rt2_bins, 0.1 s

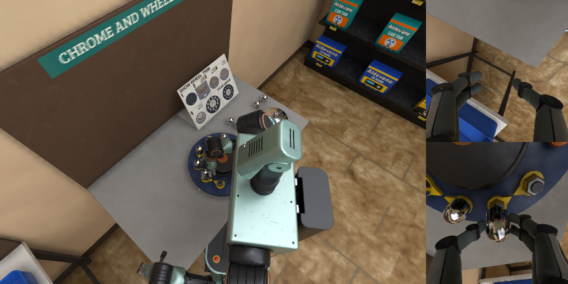R 255 -241 120, 19 16 -97, -65 76 0, 37, tips 0 -27 145, 12 26 146, -12 27 146. L 413 251 161, 35 0 -94, -91 25 -33, 52, tips 0 35 146, 12 -34 146, -12 -34 146. Base. Camera 161 240 1292, 6 -50 -87, -99 -12 0

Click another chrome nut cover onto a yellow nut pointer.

0 128 128 123 128 128 128 212 128 128 128 128 128 128 128 128 128 128 128 128 128 128 128 148 128 128 128 128 128 128 128 128 128 128 128 128
